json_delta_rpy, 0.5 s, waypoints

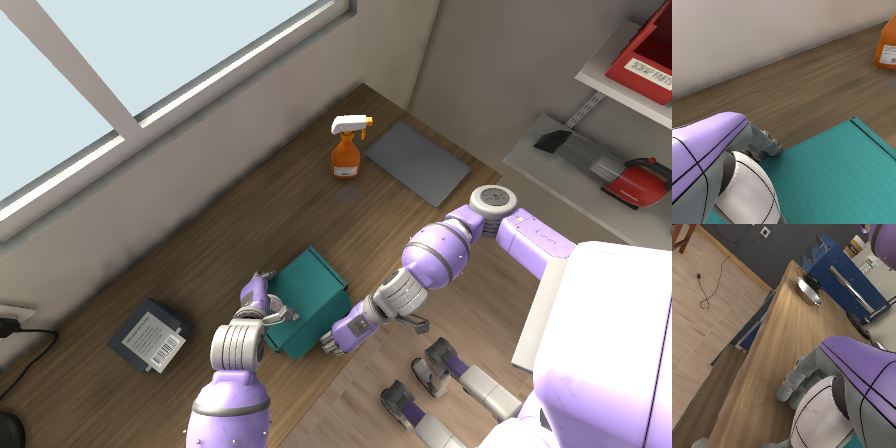R 371 139 819, 14 11 -98, 0 99 11, 44, tips 15 18 124, 21 76 125, 4 77 125, -12 77 122. L 531 196 871, -18 -39 -90, -98 10 15, 96, tips 15 13 123, 21 -106 124, 4 -107 126, -13 -107 122. Base. Camera 359 191 1577, 30 -27 -92, -64 -77 1

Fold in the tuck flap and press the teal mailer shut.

{"right": {"position": {"x": 3.1, "y": -2.6, "z": 6.0}, "rotation": {"roll": -0.2, "pitch": 0.6, "yaw": 1.5}, "grip": 0.45, "thumb": {"thumb_x": 0.4, "thumb_y": -0.2, "thumb_z": 0.0}, "index": {"index_x": 0.2, "index_y": -1.4, "index_z": 0.2}, "middle": {"middle_x": 0.1, "middle_y": -0.2, "middle_z": -0.2}, "ring": {"ring_x": -0.5, "ring_y": -0.2, "ring_z": 0.1}}, "left": {"position": {"x": 1.3, "y": 1.5, "z": 8.0}, "rotation": {"roll": 1.0, "pitch": 8.1, "yaw": 1.6}, "thumb": {"thumb_x": -0.5, "thumb_y": 0.0, "thumb_z": 0.1}, "index": {"index_x": -1.0, "index_y": 1.0, "index_z": 0.0}, "middle": {"middle_x": 0.0, "middle_y": -0.2, "middle_z": 0.0}}, "base": {"forward": 0.3, "left": -0.1, "turn_left": 0.0}}
